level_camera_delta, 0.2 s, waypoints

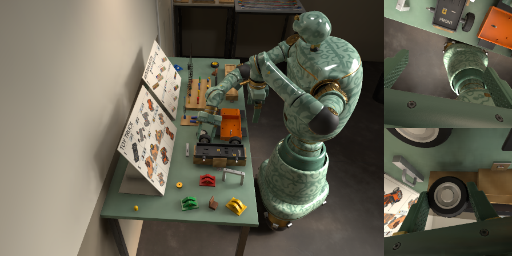R 60 959 1007, -23 68 -69, 96 26 -6, 55. L 245 732 932, 0 100 0, -2 0 100, 110. Base. Camera 1017, 0 66 75, 100 0 0

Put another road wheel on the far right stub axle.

R500501489500500500490 L500500500 B500500500
